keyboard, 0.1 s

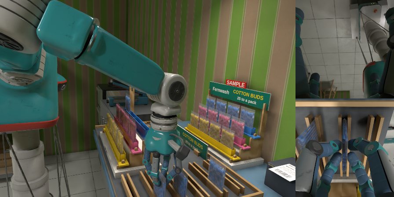R 41 281 427, 0 100 0, -91 0 41, 13, tips 0 -14 123, 14 0 124, 0 13 124, -14 0 124. L -318 51 1184, 0 100 0, 90 0 -44, 126, tips 0 73 123, 73 0 123, 0 -73 123, -73 0 123. Base. Camera 372, 1 21 98, 100 -3 0

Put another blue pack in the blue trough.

R> x13 thumb 0 2 0 middle 0 -1 0 ring 0 0 -1
